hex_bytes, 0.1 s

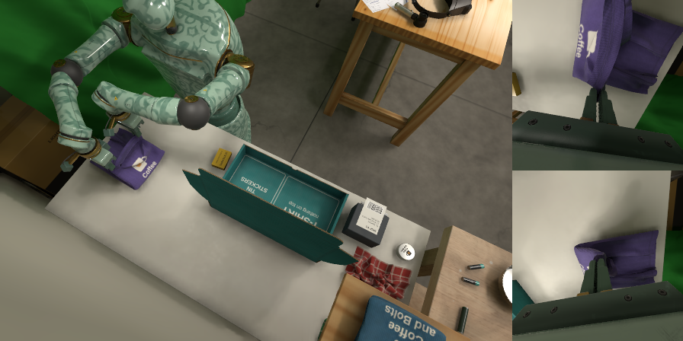R -494 949 417, 4 100 -2, -88 4 48, 2. L -423 948 553, 5 100 -2, -88 5 47, 6. Base. Camera 1864, 2 92 39, 100 -2 0

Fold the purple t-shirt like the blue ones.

800800800800800800FFF800800800800800800EF680171F803
